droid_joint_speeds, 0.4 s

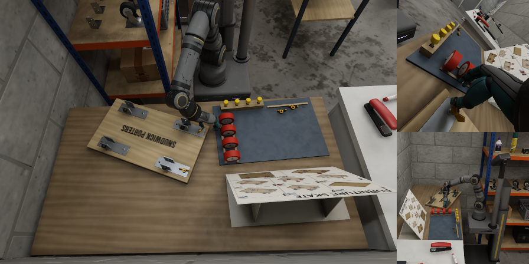R joints 24 10 2 108 37 74 -115, 410 -31 58, 0 -1 -100, 19 98 -1, 36, tips 12 15 105, 20 63 106, 5 63 106. Torso joints 409. Base. Camera 842 -33 890, -44 -4 -90, 1 100 -5

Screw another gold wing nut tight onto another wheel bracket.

[-0.03, 0.16, 0.01, -0.21, -0.01, -0.02, 0.10, 0.57, 0.000, 0.000, 0.000, 0.000, 0.000, 0.000, 0.000, 0.000, 0.000, 0.000, 0.000, 0.000, 0.000]
